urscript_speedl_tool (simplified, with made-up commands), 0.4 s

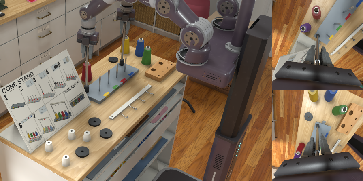R 26 971 1883, -1 100 0, 100 1 -3, 22. L -146 970 1602, -1 100 0, 99 1 -14, 22. Base. Camera 1188, 5 59 81, 100 -9 0

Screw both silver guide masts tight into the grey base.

right: speedl(in_tool([0.000, -0.001, 0.000, 0.01, 0.00, -1.98]), a=5)
right: rq_move(255)
left: speedl(in_tool([0.001, 0.002, 0.001, -0.01, 0.00, -1.97]), a=5)
left: rq_move(254)
set_base([0.000, 0.000, 0.000])
